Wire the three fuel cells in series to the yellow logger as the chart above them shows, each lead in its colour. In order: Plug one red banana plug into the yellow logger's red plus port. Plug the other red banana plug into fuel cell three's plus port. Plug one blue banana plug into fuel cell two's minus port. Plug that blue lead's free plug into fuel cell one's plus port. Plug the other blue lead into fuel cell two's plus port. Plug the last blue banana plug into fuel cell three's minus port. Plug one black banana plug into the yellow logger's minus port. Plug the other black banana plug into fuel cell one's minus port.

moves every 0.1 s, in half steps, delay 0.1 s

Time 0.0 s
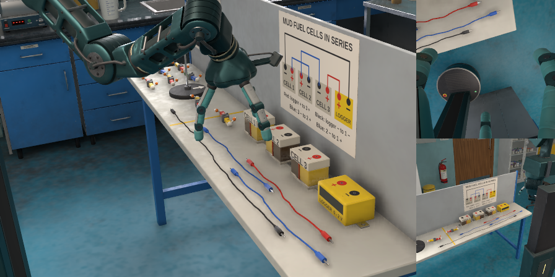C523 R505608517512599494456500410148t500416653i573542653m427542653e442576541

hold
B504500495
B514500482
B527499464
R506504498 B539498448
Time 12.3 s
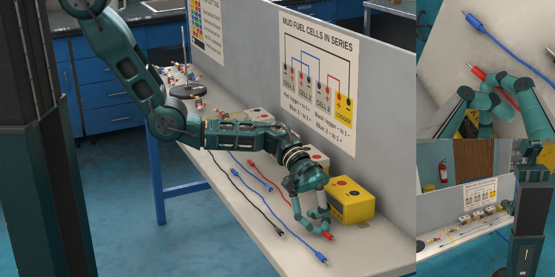C523 R549679530524586454459552575014t500529607i508504650m493504650e464622572

hold
Rt500499497i496498498
hold
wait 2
Rt500501501i490494494m509495494
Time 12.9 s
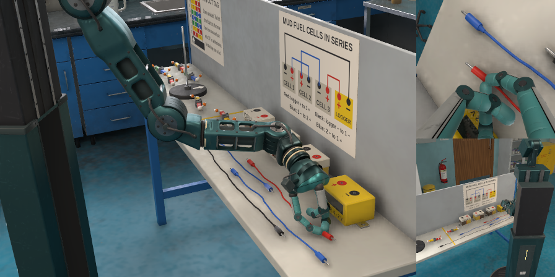C523 R549679530524586454459552575013t500528603i508504650m493504649e464622572

Rt500501502i487493491m513493491
Rt500501503
Rt500500501
Rt500499498
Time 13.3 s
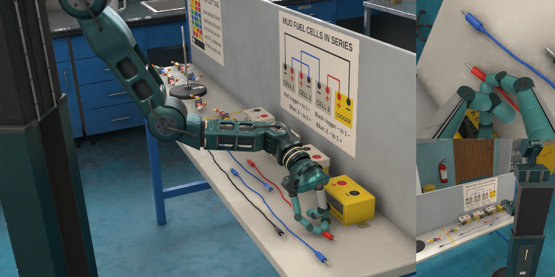C523 R549679530524586454459552575013t500529604i507504649m493504649e464622572

hold
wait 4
R500482500502502499500
R497466499503504498500
R484462498516512492500
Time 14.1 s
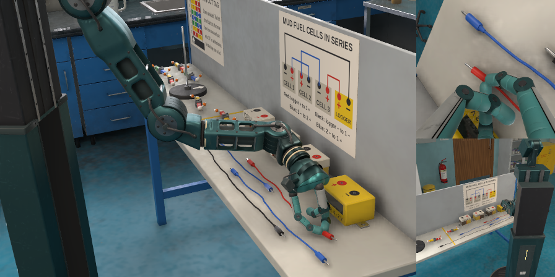C523 R550678530524586455460551576013t500528603i507504649m493504649e464623571

R473470498529520486500
R472478501540528481500
R477486508546532480500
R488484518548534479500
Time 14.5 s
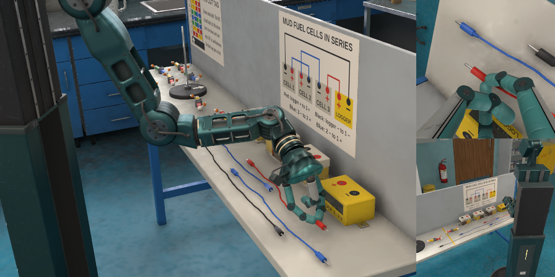C523 R545671531527591468475539589013t500528603i507504649m493504649e459625570

R501478523548532479500
R514468529550532477500
R523462533548534479500
R529458534549534480500
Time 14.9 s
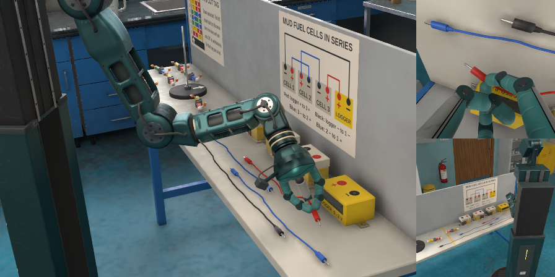C523 R545667536538592493502506600013t500528603i507504649m493504649e459625567

R532456534549534480500
R528458532549534480500
R522462531550534482500
R519468530550532482500
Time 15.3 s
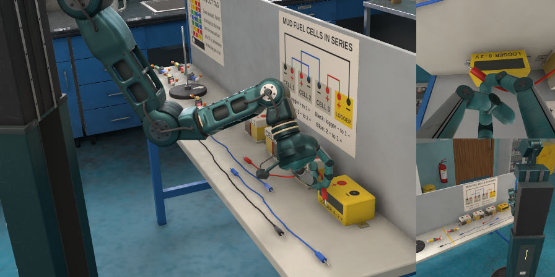C523 R552657544553584514525469592013t500528603i507504649m493504649e463623565

R518472531550532482500
R519476533550532482500
R523482535550532482500
R524488537550530482500
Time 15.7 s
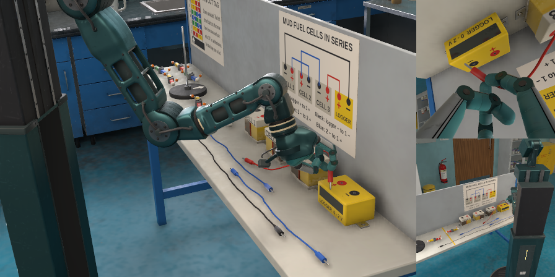C523 R556651551569568527538435566013t500528603i507504649m493504649e463622563

R525494536550528482500
R522502531544526484500
R518510524536522489500
R512520518526516493500
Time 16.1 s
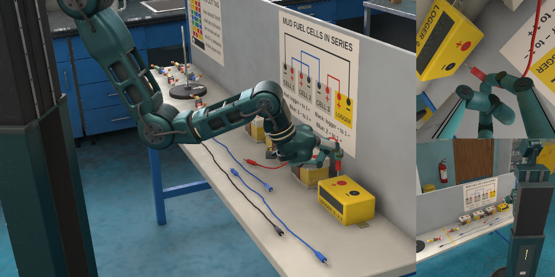C523 R562649559582547531539413530013t500528603i507504649m493504649e460624563

R509524511517510494500
R503516505509506496500
hold
hold
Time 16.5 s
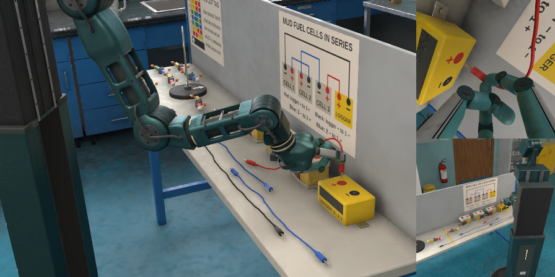C523 R564653562587540530537408514013t500528603i507504649m493504649e458625564

R500500500
hold
hold
R500506500503500498500
R500512500505500497500
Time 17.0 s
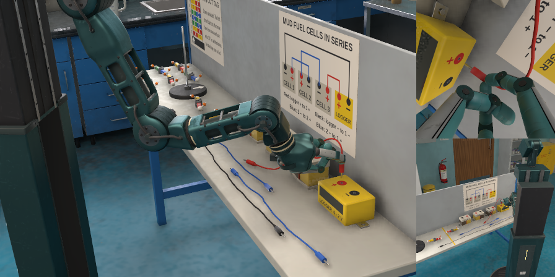C523 R564653562587539530537408514013t500528603i507504649m493504649e458625564

R499514498503500498500
R501512497
R500512500
R500512500
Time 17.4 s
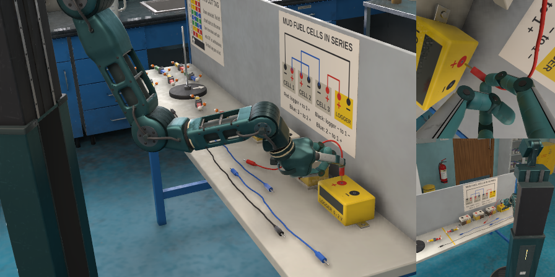C523 R564655561588537530535407511013t500528603i507504649m493504649e457625564

R500512500
R500510500
R500506500
hold
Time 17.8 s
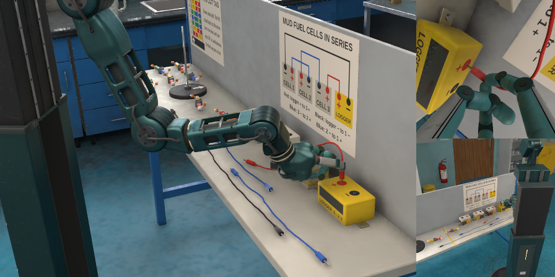C523 R564657561588537531535407511013t500528603i507504649m493504649e457625564

hold
hold
R500512500
R498518501
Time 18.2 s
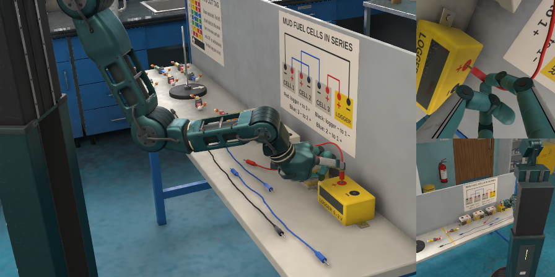C523 R564657561588537531535407511013t500528603i507504649m493504649e457625564

R498524501
R500522500
R498524501
R497526499
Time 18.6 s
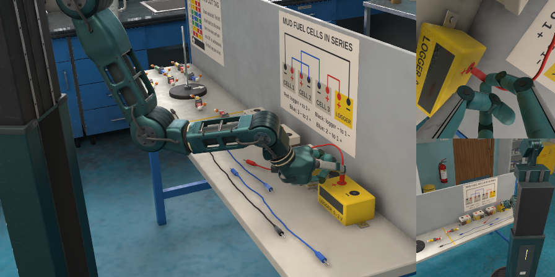C523 R564660561588536531534407511013t500528603i507504649m493504649e456625564

R498528501
R498526501
R498524501
hold
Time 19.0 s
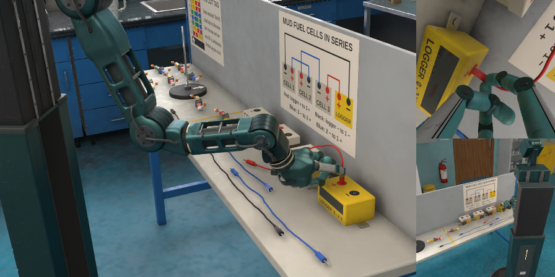C523 R564661561589535531533406511013t500528603i508504649m493504649e456625564

hold
R498512501
R498504501
R498502501
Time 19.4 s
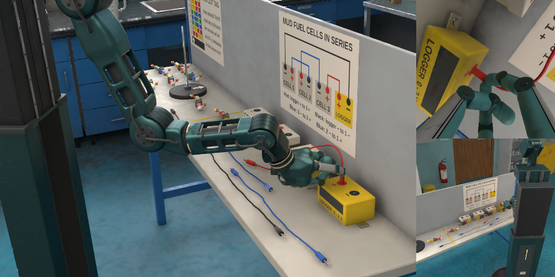C523 R564661561588536530534407511013t500528603i508504649m493504649e456625564

R498502501
hold
hold
Ri506504500m494504500
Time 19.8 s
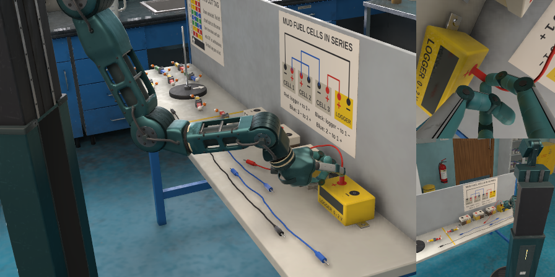C523 R564661561588537530535407511013t500528603i508504649m493504649e456626564

Rt500501501
Rt500501502i506504500m494504500
Rt500501502i508505500m491505501
Ri504502502m495503502
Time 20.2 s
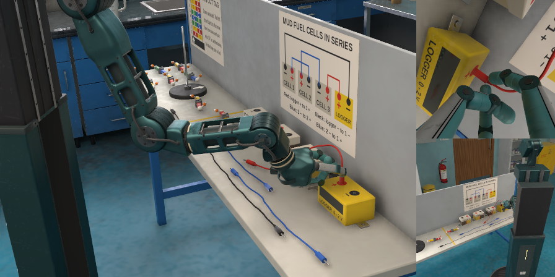C523 R564661561588537530536407511023t500529605i513508649m487507649e456626564

Rt500499498i502501503m498501503
Ri499499502
Ri499499501
hold
Ri500500501
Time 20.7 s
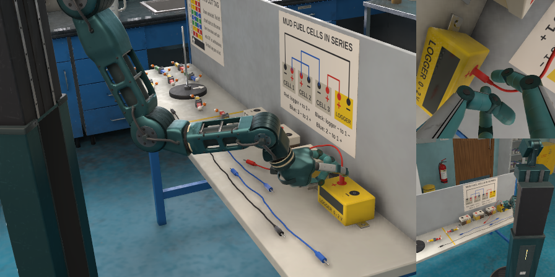C523 R564661561588537530536407511027t500528603i516509652m484509652e456625564

Rt500500501
Rt500501501
R497498499t500501502
R485494495t500501502
R469488492501502502500
R448484500508508509500t500500501
R435484518517514520500
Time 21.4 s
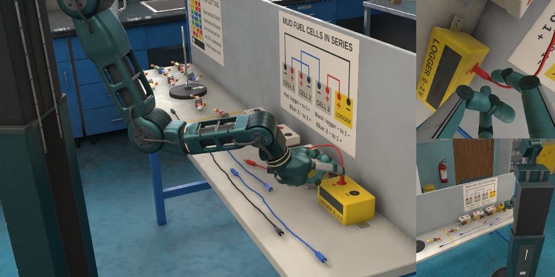C523 R561660561588538530536407511027t500530606i516509652m484509652e453626564

R437494538526524529500
R448504555531530537500
R453512564532532542500
R457516566532534542500
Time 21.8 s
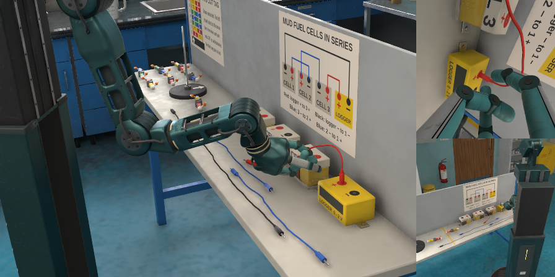C523 R548658567583550523553416489027t500529606i516509652m484509652e447629567

R458518568532536542500
R461518568532534542500
R462516570531532544500
R465514568531532544500
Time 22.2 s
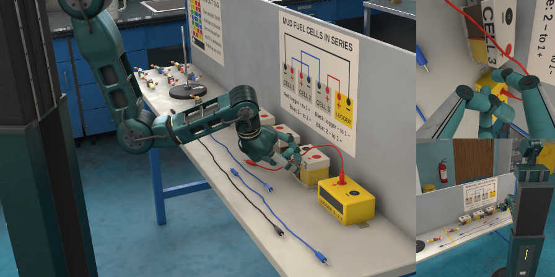C523 R538662581570569517568441456027t500529606i516509652m484509652e446629570

R468512566531532544500
R469510563530530547500
R471508559529528548500
R474504555527526549500
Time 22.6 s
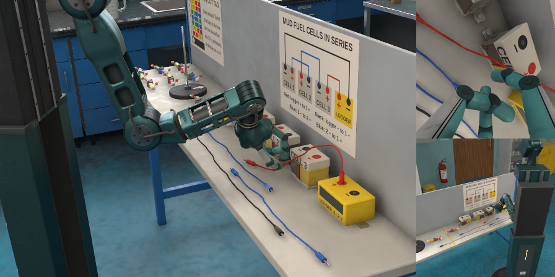C523 R531666596549585519568477431027t500529606i516509652m484509652e450628572

R478500550526524552500
R483496547525522553500
R485494543523520554500
R487492539520518554500
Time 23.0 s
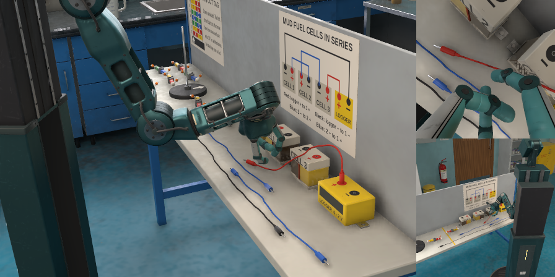C523 R525666607519593530556515418027t500529606i516509652m484509652e458625573

R491492534517514549500
R492496531516510540500
R493508526511506528500
R492518522506504517500
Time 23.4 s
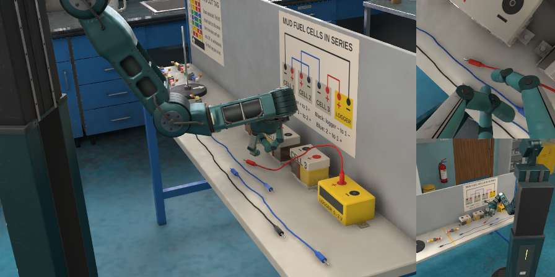C523 R522665615490590542536542417027t500529606i516509652m484509652e468621574

R494514513503502508500
hold
hold
R500500500
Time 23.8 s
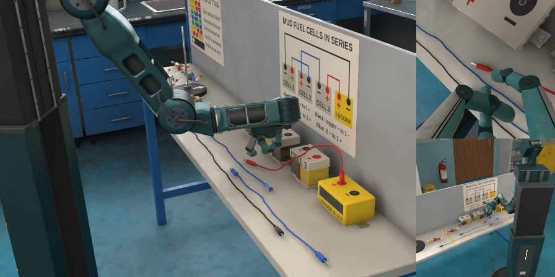C523 R520667618483588544531547418027t500529606i516509652m484509652e470620575

R499504503
R494516513
R487532525500498500500
R488542522
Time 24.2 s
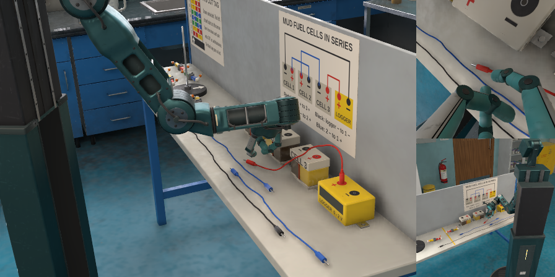C523 R520668619483588544531547418027t500529606i516509652m484509652e469620575

R494544513
R499536506
R500522500
R500514500
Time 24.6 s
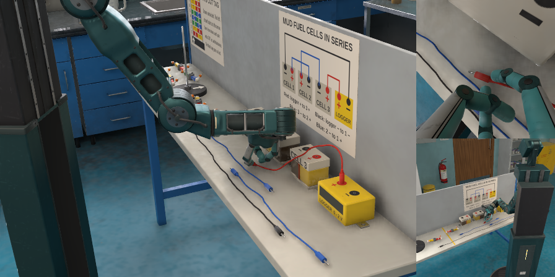C523 R518677623483588544532548418027t500529606i516509652m484509652e470619577

R500510500
hold
R499504498500500500500m500500501
Ri501501501m500500502
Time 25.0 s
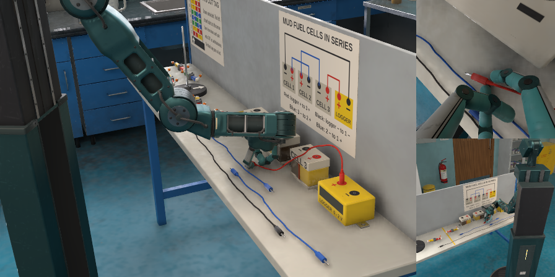C523 R518679623483588544532548418026t500529606i515509652m485509652e470619577

Ri501501502
Ri493496500m507496500
Ri487492492m514492492
R498506501i489493492m512493492
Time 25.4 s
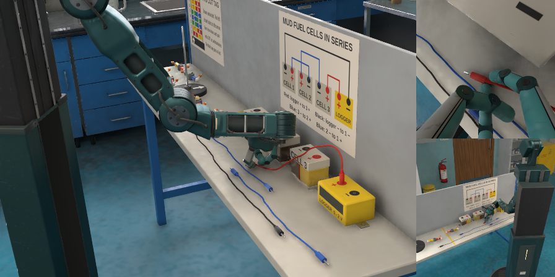C523 R518679623483588545532548418020t500529606i512507652m489506652e470619576

Ri492495494m509495493
Ri494497497m507497496
R500498500i494497497m507497496
Rt500500498i494497497
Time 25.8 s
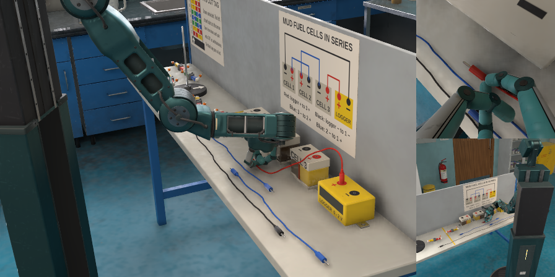C523 R518679623483588544532548418013t500529606i507504649m494504649e470619577

hold
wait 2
Ri489494493m510494493
Ri487493491m513493491
hold
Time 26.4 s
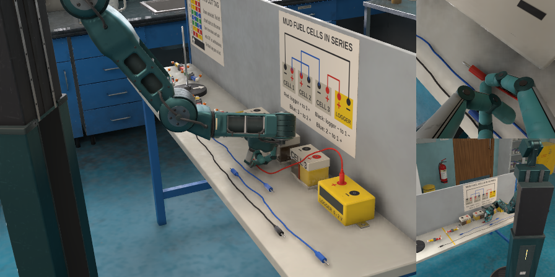C523 R518679623483588544532548418013t500529604i507504649m494504649e470619577

Rt500500501
Rt500500502
Rt500500501
Rt500499498
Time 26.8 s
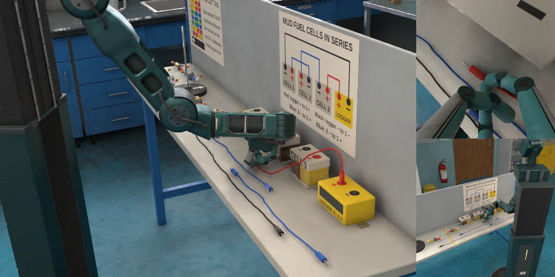C523 R518679623483588544532548418013t500529605i507504649m494504649e470619577

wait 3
R500484500
R500466496500498496500
R496458483495494482500
R492460469490490466500
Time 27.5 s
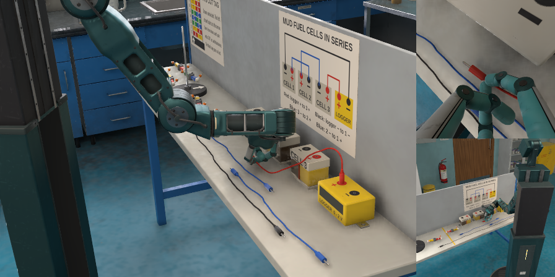C523 R518676622484588544533547418012t500528604i507504649m494504649e469620576

R494464461487488454500
R501464461483486447500
R513456468481484445500
R527446475481484445500
